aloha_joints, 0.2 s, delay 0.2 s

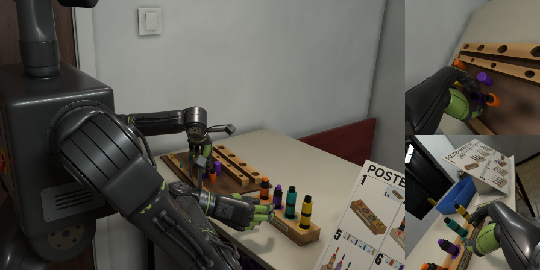R joints 34 12 -76 95 138 108 -8, 508 -75 847, 96 8 -27, 8 -100 0, 33, tips 15 23 124, 23 71 125, 6 71 125, -10 40 66, -21 39 60. L joints 46 33 -51 90 16 -96 83, 561 266 807, 0 1 -100, -68 -73 -1, 36, tips 15 -21 125, 24 -72 126, 6 -72 125, -10 -40 66, -21 -39 60. Torso joints 392. Base. Camera -164 -784 1405, 53 77 -36, 83 -56 2
[0.808, 0.572, -0.898, 1.564, 0.282, -1.683, 1.456, 0.38, 0.015, -0.021, 0.125, 0.024, -0.072, 0.126, 0.006, -0.072, 0.125, -0.010, -0.040, 0.066, -0.021, -0.039, 0.060, 0.588, 0.210, -1.323, 1.661, 2.409, 1.888, -0.133, 0.34, 0.015, 0.023, 0.124, 0.023, 0.071, 0.125, 0.006, 0.071, 0.125, -0.010, 0.040, 0.066, -0.021, 0.039, 0.060, 0.392, 0.000, 0.000, 0.000]

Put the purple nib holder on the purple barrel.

[0.787, 0.562, -0.905, 1.537, 0.264, -1.650, 1.465, 0.26, 0.015, -0.027, 0.125, 0.024, -0.065, 0.126, 0.006, -0.067, 0.125, -0.010, -0.040, 0.066, -0.021, -0.039, 0.060, 0.588, 0.210, -1.323, 1.661, 2.409, 1.888, -0.133, 0.34, 0.015, 0.022, 0.125, 0.023, 0.071, 0.125, 0.006, 0.071, 0.125, -0.010, 0.041, 0.066, -0.021, 0.039, 0.060, 0.392, 0.000, 0.000, 0.000]
